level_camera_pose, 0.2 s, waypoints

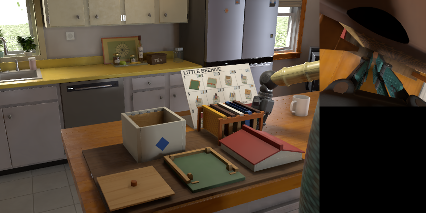R 431 539 1331, -24 96 -14, -51 0 86, 12. Base. Camera 567, 0 30 95, 100 1 0
R608635583476596486449500586012 B500500500

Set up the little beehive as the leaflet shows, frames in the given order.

R611635585476596486449500586009
